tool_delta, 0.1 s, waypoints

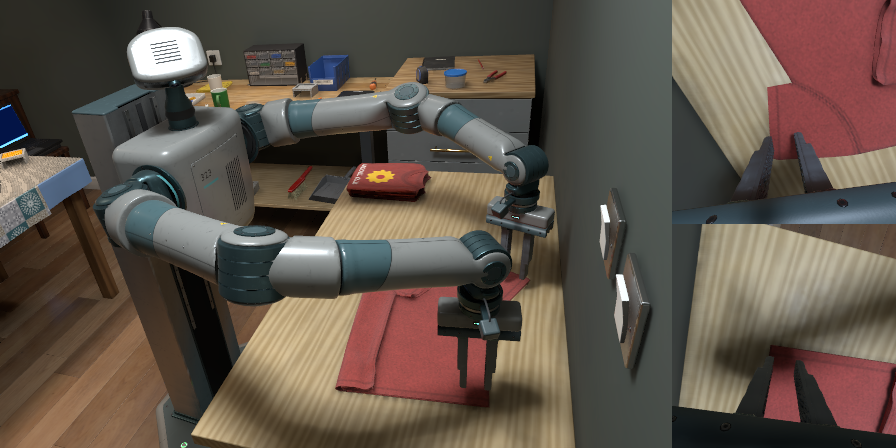R 172 726 646, 0 100 0, -98 0 22, 30. L 331 729 956, -1 100 0, -79 0 62, 31. Base. Camera 1572, -5 51 86, 99 10 0

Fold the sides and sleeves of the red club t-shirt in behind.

R499493504500500500500 L492495502500499512500 B500500500
